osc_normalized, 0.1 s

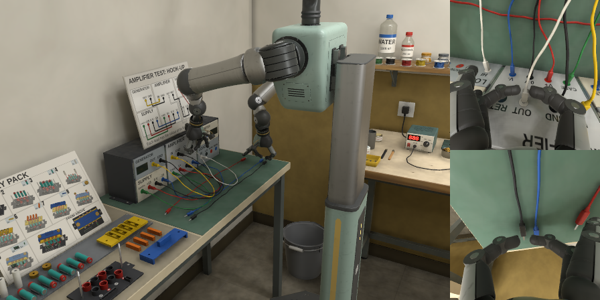R 367 -325 30, 7 -25 -97, 100 -5 8, 14, tips 0 -17 129, 23 100 131, 0 15 130, -23 100 131. L 605 -67 119, 24 -14 -96, 5 99 -13, 12, tips 0 16 128, 23 -83 142, 0 -14 130, -23 -84 142. Base. Camera -407 1434 815, 46 -81 -36, -88 -48 -3

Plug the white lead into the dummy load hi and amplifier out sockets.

[0.000, 0.000, 0.000, 0.000, 0.000, 0.000, 0.77, 0.000, 0.000, 0.000, 0.000, 0.000, 0.000, 0.000, 0.000, 0.000, 0.000, 0.000, 0.000, -0.005, 0.001, 0.001, 0.000, 0.000, 0.000, 0.95, 0.000, -0.011, 0.000, 0.000, 0.000, 0.000, 0.000, 0.013, 0.000, 0.000, 0.000, 0.000, 0.000, 0.000, 0.000]
